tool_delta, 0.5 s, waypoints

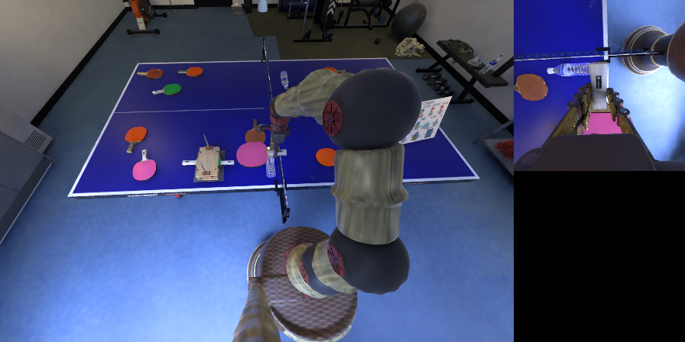R 92 699 507, 0 100 0, 4 0 -100, 29. Base. Head -3 60. Camera 1037, 0 87 49, 100 0 0

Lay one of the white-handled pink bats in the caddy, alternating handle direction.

R508500499500499499472 B502532499
